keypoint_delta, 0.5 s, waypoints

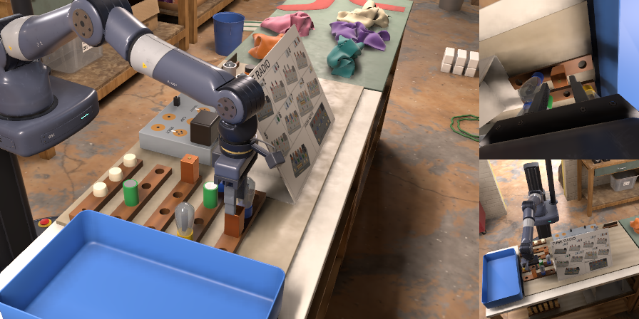R 17 637 785, 0 100 1, -36 1 -93, 42. Base. Camera 750, 2 57 82, 100 -4 0

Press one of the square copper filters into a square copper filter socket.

R500542498500500500500500500 B500501499
